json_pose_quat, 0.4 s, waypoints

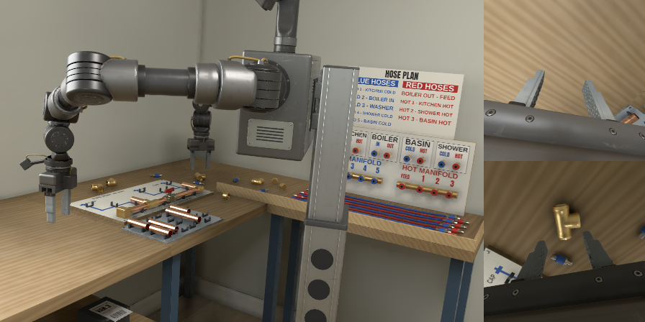R 462 -631 55, 0 1 -100, -83 -55 0, 56. L 579 278 93, 0 0 -100, 2 -100 0, 60. Base. Camera -145 1444 542, 20 -96 -20, -97 -21 7
{"right": {"position": [0.462, -0.631, 0.055], "rotation": [0.001, -0.882, 0.472, 0.003], "gripper": 0.056}, "left": {"position": [0.579, 0.278, 0.093], "rotation": [0.000, 1.000, 0.011, 0.002], "gripper": 0.060}, "base": [0.000, 0.000, 0.000]}

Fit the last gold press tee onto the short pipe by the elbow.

{"right": {"position": [0.463, -0.650, 0.050], "rotation": [0.000, -0.858, 0.513, 0.000]}, "left": {"position": [0.580, 0.278, 0.092], "rotation": [-0.001, 1.000, 0.012, -0.001]}}
